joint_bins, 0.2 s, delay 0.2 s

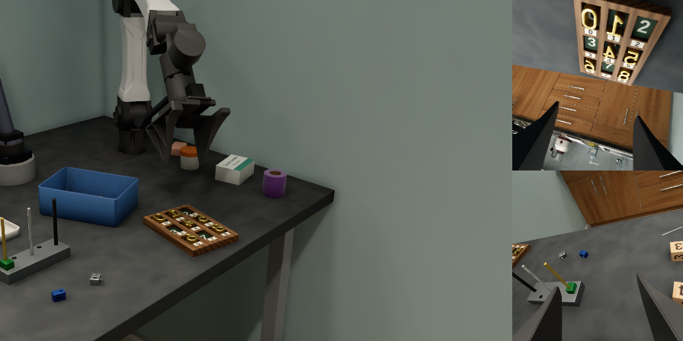R joints -64 -34 163 37 21 115, 277 -351 121, 87 34 -36, 28 -94 -19, 75. L joints 30 1 110 28 91 15, 405 88 129, 58 -32 -75, 31 94 -16, 75. Camera 1101 -744 553, -50 78 -37, 82 56 8

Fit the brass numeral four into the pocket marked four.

done
